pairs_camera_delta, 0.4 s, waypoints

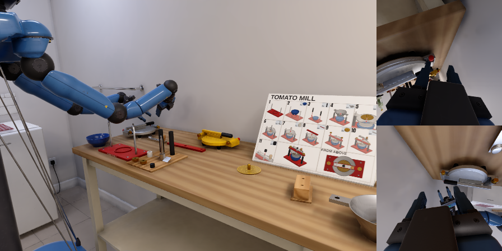R -148 -86 1556, -25 51 82, -68 51 -53, 70. L -274 -55 1737, 79 59 -13, 59 -70 41, 43. Base. Camera 403, -5 -97 -22

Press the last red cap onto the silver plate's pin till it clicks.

R: position x=+0 y=+0 z=+0 | L: position x=-39 y=-60 z=+2 rotation rx=+0.0 ry=+0.1 rz=+0.1 grip=+27 | base forward=+0 left=+0 turn_left=+0.0
